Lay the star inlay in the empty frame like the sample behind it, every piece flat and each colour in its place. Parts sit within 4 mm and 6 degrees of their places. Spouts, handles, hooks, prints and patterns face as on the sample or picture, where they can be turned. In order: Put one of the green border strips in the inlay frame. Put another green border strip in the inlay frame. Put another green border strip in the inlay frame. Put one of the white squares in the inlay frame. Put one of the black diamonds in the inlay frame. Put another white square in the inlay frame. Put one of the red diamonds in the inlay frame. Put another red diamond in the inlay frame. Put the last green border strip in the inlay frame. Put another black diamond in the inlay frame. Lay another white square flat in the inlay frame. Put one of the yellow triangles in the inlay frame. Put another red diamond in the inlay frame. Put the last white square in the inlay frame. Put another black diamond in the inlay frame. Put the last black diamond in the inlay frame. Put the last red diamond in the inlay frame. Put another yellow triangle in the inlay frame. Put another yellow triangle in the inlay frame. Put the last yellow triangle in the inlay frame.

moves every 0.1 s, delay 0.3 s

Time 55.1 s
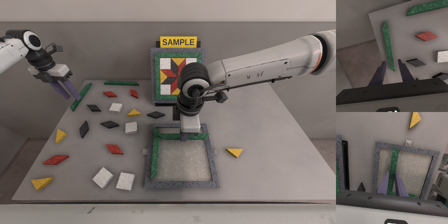C552 R515613309500600501501501400021e586523304 L384614360500600501600500490044e388545287 E500553

hold
hold
hold
hold
hold
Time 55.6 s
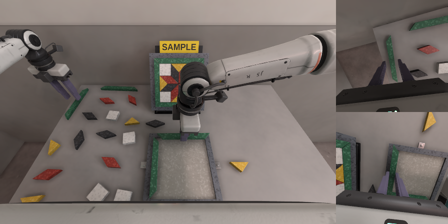C552 R515613308500600500501500400021e586523301 L384615359500600500600500490044e389545284 E500553

R499500500 L500501500
R496501500 L500506500
R492503500500501499500 L500511500
R491503501 L500514500
R493503501500500499500 L500514501
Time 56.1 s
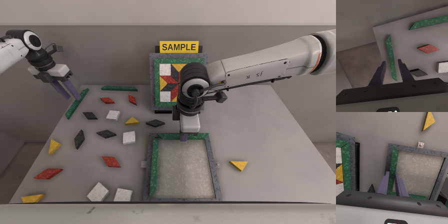C552 R515613308500600500501500400021e586523301 L384615359500600500600500491044e388545284 E500553

R497503500500500499500 L500510500
R499504499500500499500 L499506500
R501504499
R501504498500500499500 L500501500
R501504498
